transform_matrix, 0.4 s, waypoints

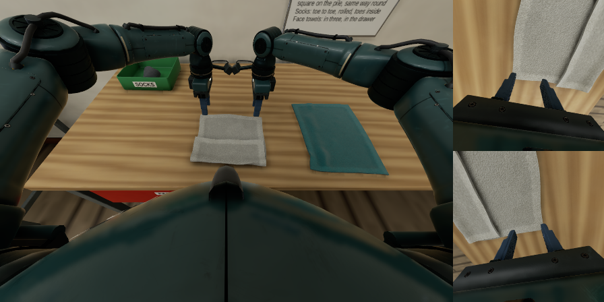R 560 -112 898, -5 0 -100, 100 -6 -5, 51. L 570 77 897, -6 1 -100, -100 7 6, 51. Base. Head 0 55. Camera 102 0 1271, 57 0 -82, 0 -100 0
right matrix: 0.057 0.997 -0.047 0.560 0.998 -0.057 -0.004 -0.112 -0.006 -0.046 -0.999 0.898; gripper: 0.051
left matrix: -0.068 -0.996 -0.058 0.570 -0.998 0.068 0.006 0.077 -0.002 0.058 -0.998 0.897; gripper: 0.051
base: 0.000 0.000 0.000
head: -0.001 0.958

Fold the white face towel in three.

right matrix: 0.057 0.997 -0.046 0.582 0.998 -0.058 -0.004 -0.113 -0.007 -0.045 -0.999 0.840
left matrix: -0.068 -0.996 -0.056 0.593 -0.998 0.067 0.006 0.076 -0.002 0.057 -0.998 0.838
